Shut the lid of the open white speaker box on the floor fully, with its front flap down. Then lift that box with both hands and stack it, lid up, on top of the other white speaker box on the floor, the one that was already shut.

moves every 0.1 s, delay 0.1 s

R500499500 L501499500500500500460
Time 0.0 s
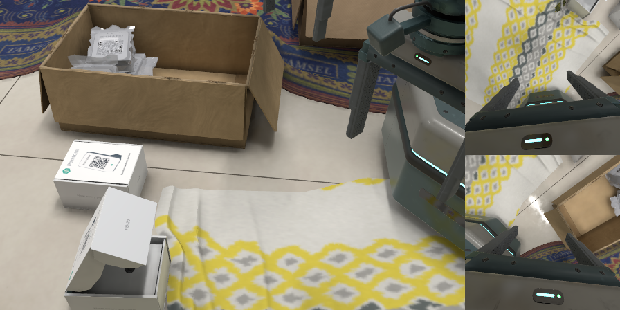C545 R530614455500600500438500578128e531547540 L552604352500600500437500578128e610546291

R494499493499502502500 L496502499500502503460
R484499482498504504500 L488507498499505507460
R471499469497507506500 L479513497498509511466
R461498459496509508500 L472518497497511515500
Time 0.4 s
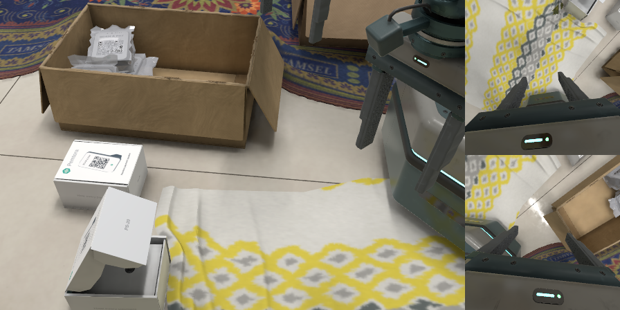C545 R527614452498600499439500580128e530550538 L550605351496600500440498580067e611547291

R455498453496510509500e476549452 L468520496497513517500
R453497449496511510500e474536450 L466521496496514519500
R451497448495512511500e474522451 L466521496496515519500
R451497448495512511500e476516452 L466521496497515520500
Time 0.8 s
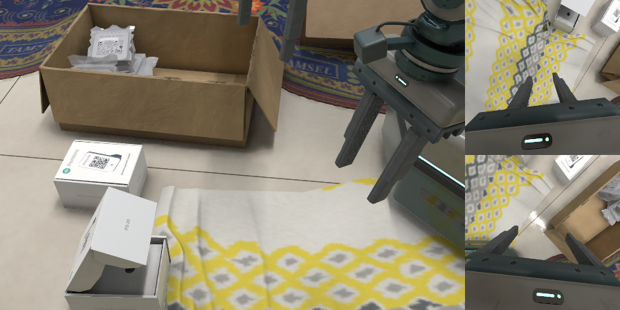C545 R513613438489599495449498586128e523566525 L540611350478598498452491588054e612551290

R451497448495512512500e477509455 L465521496497515520500
R450496448495511512500e479509453 L465520496497515520500
R450496448495511512500e482512452 L465520497497515520500
R450496448494511511500e485514451 L465520497496515520500
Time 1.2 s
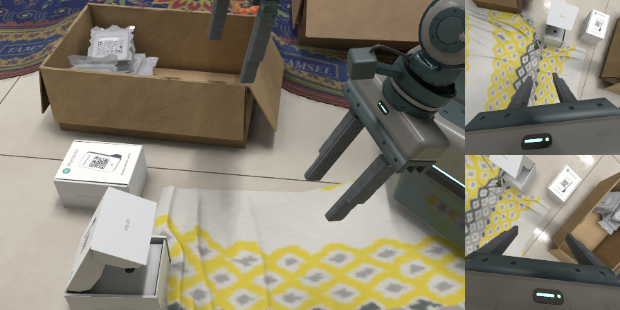C545 R497613422477597493461498592128e515570510 L529618349459591500470486594054e616558289

R450497449494512511500 L465520497496514520500
R451497449494512511500 L466520498496514520500
R450497449495512512500 L466519498497515520500
R451496449495512512500 L467519498497515520500
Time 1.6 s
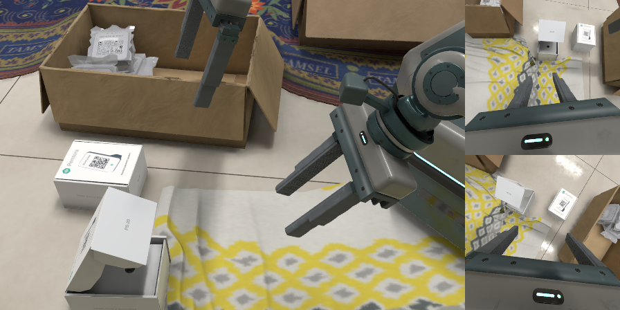C545 R481612405466594491473499596128e511574494 L518625348441581504488486598054e620566288

R450496450495511512500 L467519498497515520500
R450496450495511512500 L467519498497514520500
R450497450495511512500e496503449 L467519498497514520500
R450497450494512512500e497501447 L468519498496515520500
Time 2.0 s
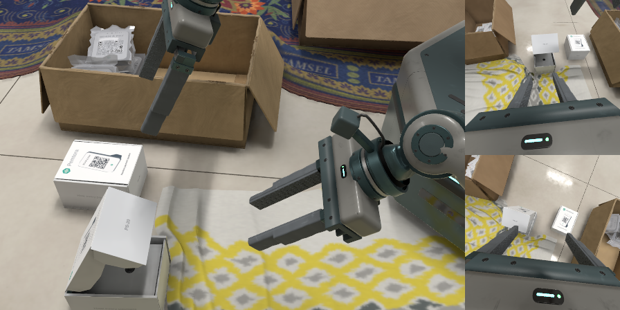C545 R466612390454588492485502599128e508577477 L507632348427567513507489599054e623575289

R452497452494511511500 L469518498496514519500
R454497454495511511500 L471517499497514518500
R460497460495509510500 L475515499497512516500
R467497467496507509500 L480511499498510513500
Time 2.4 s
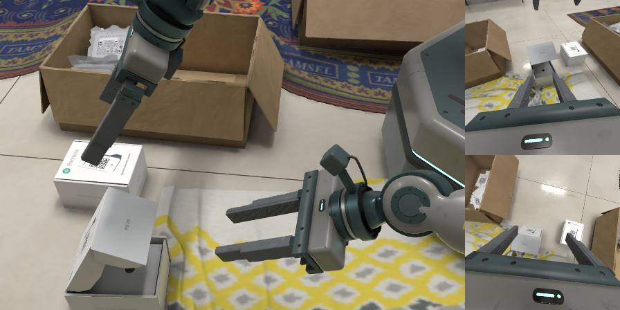C545 R450611374444583494497506600128e507577460 L497638348418552523524495597054e625582292

R477497478497505506500 L487508500499506510500
R487498488
L497501499500501503500
hold
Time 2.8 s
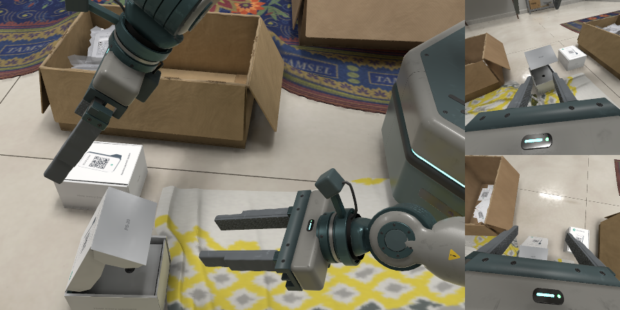C545 R443611367439579495503509600128e508577450 L493640348415544528531500595054e624587295

R500499500500500501500
R500499500
hold
hold
hold
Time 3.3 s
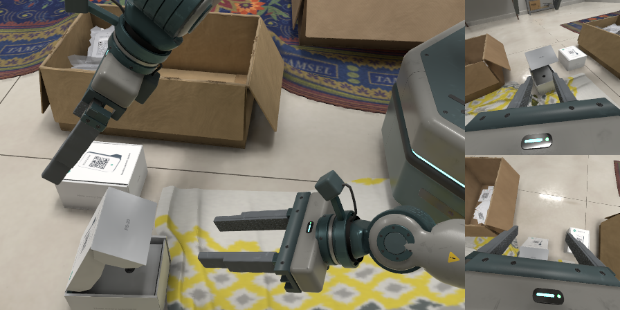C545 R443611367438579495503509600128e508577450 L493640347415544528531500595054e624587295

R500497500 L501498501
hold
hold
R501498500
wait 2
R501499500
R501503500e500503500 L500503500e498500500
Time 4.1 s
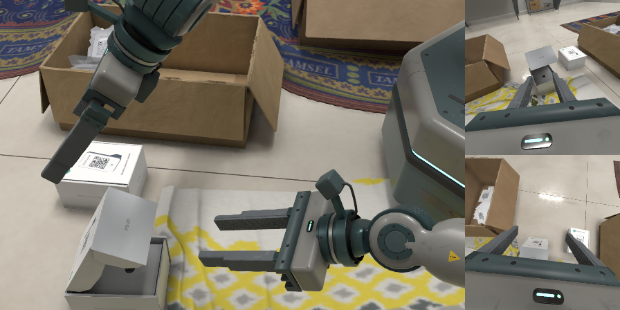C545 R443610367438579495503509600128e508577450 L493640348415544528531500595054e625587295

R500510500e500510500 L500510500e497508500
R500519500e500519500 L500519500e498517500
R500528500e501527500 L500528500e499527502
R500532500e501531500 L500531500e499531502
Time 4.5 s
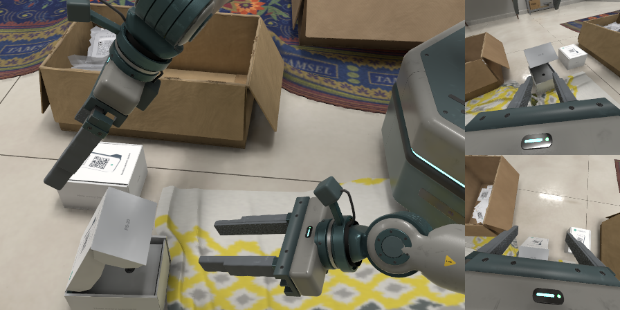C545 R443615367438579495503509600128e508579450 L493644348415544528531500595054e624589295

R501532500e501532500 L501532500e500532502
R501531500e501532499 L501531500e500531502
R501528500e501530499 L501528500e500530501
R500526500e501529499 L500526500e499528501
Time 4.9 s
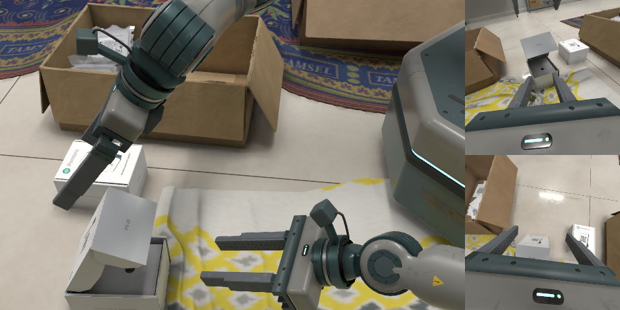C545 R443625367438579495503509600128e508589450 L493655348415544528531500595054e624599295

R500525500e500528499 L500525500e499527501
R500525500e500528499 L500525500e499527501
R501525500e500528499 L500526500e499527500
R501522500e499527499 L500522500e499526499
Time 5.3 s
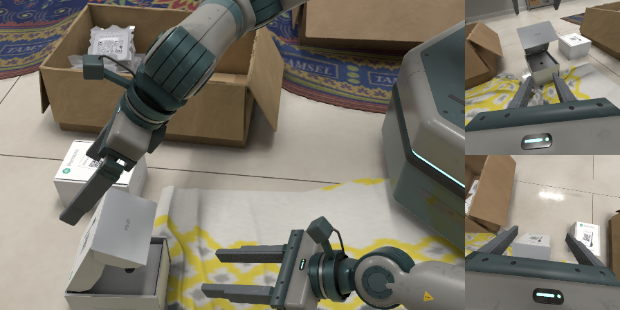C545 R443634367438579495503509600128e508598450 L493663348415544528531500595054e624607296

R500515500e499521499 L500516500e499519498
Le499511499
hold
hold
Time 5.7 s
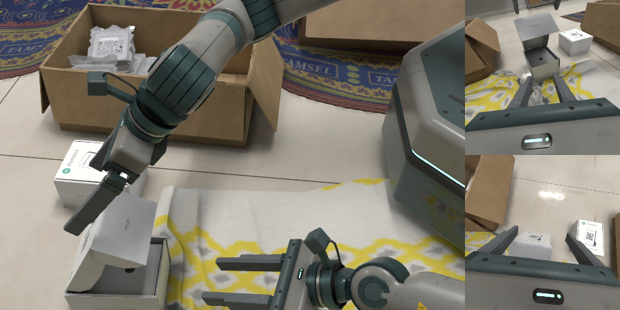C545 R443639367438579495503509600128e508604450 L493668348415544528531500595054e624614295

R501500500
hold
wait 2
R508512500
R516524499
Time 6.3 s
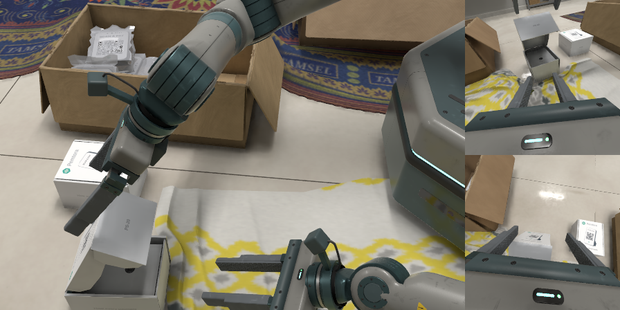C545 R443639367438579495503509600128e508605450 L493669348415544528531500595054e624614295

R526531499
R531531499
R534531499
R535535499
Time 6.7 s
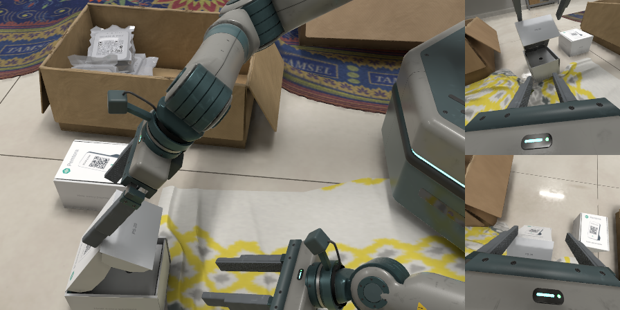C545 R449647367438578495503509600128e510610451 L493669348415544528531500595054e624614295

R533540499e512524505
R529543499 L498499500
R523546500 L485504500
R517547500 L470511501
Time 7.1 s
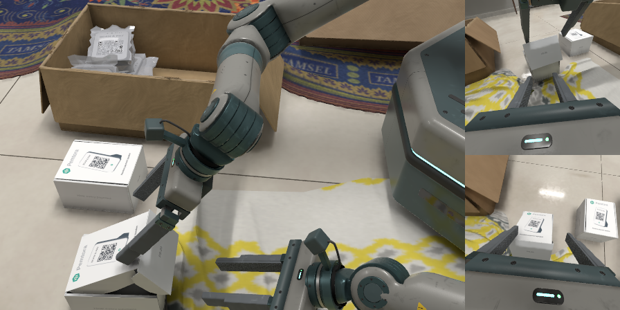C545 R459659366438578495503509600128e514618453 L492669348415544528531500595054e624614295

R511542500 L460522501499501500500
R506533500 L459529500
R504521500 L468529500
L477524500
